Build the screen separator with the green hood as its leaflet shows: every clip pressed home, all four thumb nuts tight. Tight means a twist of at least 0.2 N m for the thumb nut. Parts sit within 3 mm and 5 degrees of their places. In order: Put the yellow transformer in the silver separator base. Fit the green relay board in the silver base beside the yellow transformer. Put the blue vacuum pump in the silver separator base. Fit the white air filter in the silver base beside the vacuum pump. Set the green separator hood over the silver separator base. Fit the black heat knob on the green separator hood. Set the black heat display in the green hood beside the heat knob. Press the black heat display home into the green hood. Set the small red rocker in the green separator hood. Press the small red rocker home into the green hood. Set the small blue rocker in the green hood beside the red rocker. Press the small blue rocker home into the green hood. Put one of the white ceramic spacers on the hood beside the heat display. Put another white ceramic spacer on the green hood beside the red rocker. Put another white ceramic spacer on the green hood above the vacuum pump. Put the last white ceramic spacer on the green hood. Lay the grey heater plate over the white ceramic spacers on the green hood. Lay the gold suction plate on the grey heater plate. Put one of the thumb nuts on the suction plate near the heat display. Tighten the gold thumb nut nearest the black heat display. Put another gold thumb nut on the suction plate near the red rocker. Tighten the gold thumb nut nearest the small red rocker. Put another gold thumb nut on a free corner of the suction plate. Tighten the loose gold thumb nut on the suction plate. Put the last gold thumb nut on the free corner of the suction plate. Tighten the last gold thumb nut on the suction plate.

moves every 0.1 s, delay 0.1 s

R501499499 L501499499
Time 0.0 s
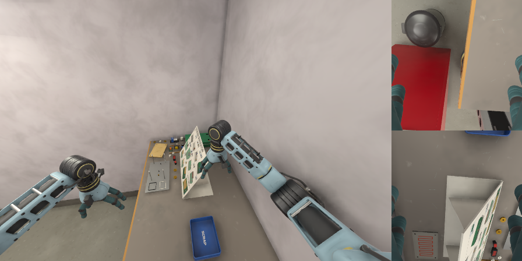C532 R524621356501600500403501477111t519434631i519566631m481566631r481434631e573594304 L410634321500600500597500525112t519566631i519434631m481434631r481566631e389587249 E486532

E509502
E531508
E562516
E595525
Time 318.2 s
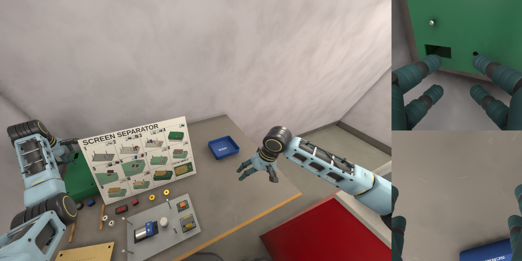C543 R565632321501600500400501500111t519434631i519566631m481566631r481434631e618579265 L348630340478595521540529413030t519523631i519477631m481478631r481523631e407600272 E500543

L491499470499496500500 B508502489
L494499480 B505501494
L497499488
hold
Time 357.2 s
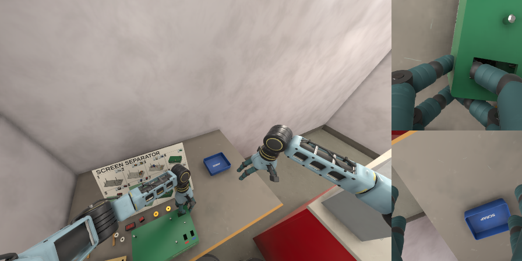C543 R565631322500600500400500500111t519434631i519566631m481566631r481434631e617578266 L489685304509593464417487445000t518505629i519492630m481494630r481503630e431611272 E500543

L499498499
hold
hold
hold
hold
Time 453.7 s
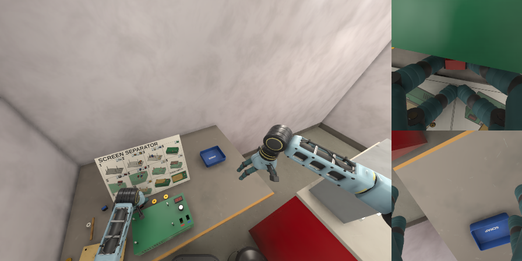C543 R565631322500600500400500500111t519434631i519566631m481566631r481434631e617578266 L425690313483596521422500437019t519517631i519481631m481495631r481506631e440623225 E500543

L499494499
L499488500r500474485
L498483500
L498478501
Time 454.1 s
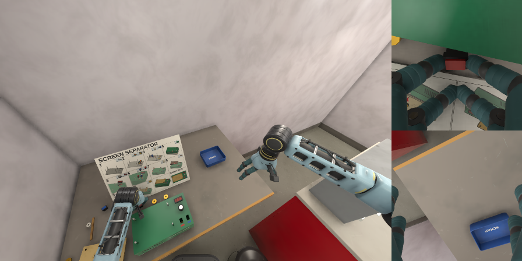C543 R565631322500600500400500500111t519434631i519566631m481566631r481434631e617578266 L425687313483596521422500437018t519516630i519482631m481496631r481506631e440623225 E500543

L498473503
L499476503
hold
hold
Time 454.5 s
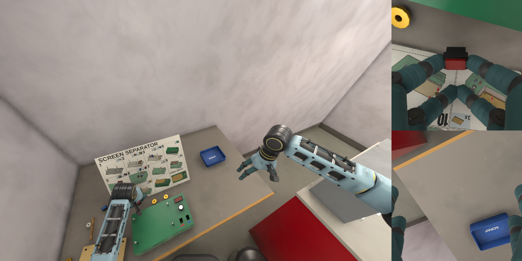C543 R565631322500600500400500500111t519434631i519566631m481566631r481434631e617578266 L425680314483596521422500437018t519516630i519482631m481496631r481506631e440623225 E500543

hold
L499499499
hold
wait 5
L503485498
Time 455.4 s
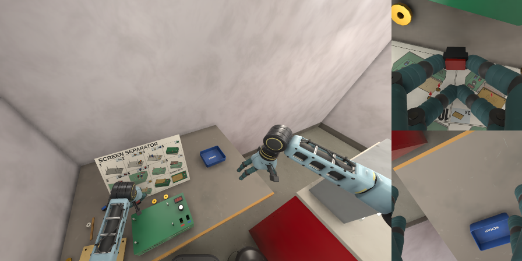C543 R565631322500600500400500500111t519434631i519566631m481566631r481434631e617578266 L424679314483596521422500437018t519516630i519482631m481496631r481506631e440623225 E500543

L507470497
L509458495
L509456494
L507467495
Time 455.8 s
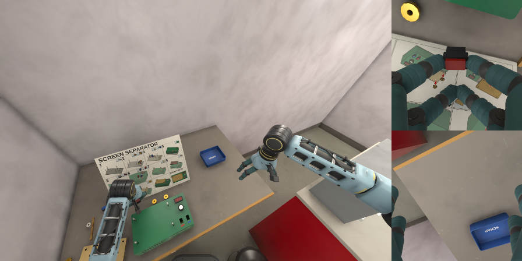C543 R565631322500600500400500500111t519434631i519566631m481566631r481434631e617578266 L427670313483596521422500437018t519516630i519482631m481496631r481506631e440623224 E500543

L504481497
hold
hold
hold
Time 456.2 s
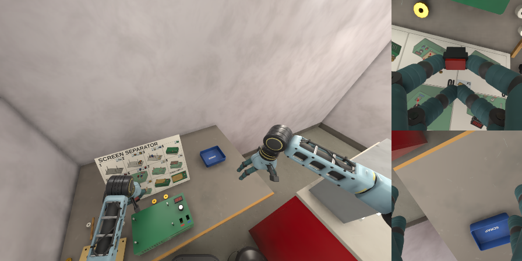C543 R565631322500600500400500500111t519434631i519566631m481566631r481434631e617578266 L428664312483596521422500437018t519516630i519482631m481496631r481506631e440623224 E500543

hold
L503499500500502500500
L516497505500513499500e499500503
L542492511501534499500
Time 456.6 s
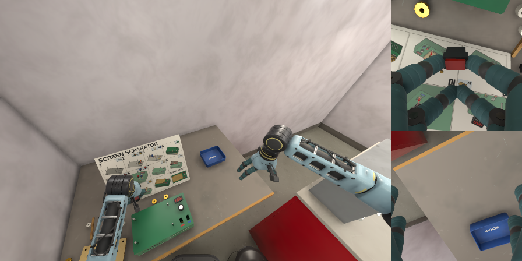C543 R565631322500600500400500500111t519434631i519566631m481566631r481434631e617578266 L429663312484596521421500438018t519516630i519482631m481496631r481506631e440623225 E500543

L573489511501559499500
L600488499501581500500
L615491478501596500500e470498510
L615497453500600499500
